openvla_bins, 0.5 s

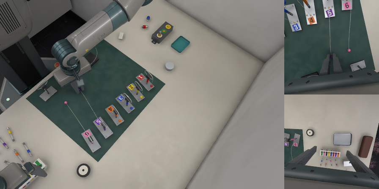R -350 283 629, -9 42 90, -69 63 -36, 128. L -271 -24 925, -10 42 90, -77 54 -34, 11. Camera 869, 9 -42 -90

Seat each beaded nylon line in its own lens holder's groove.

128 128 128 128 128 128 255 147 118 45 129 122 116 20
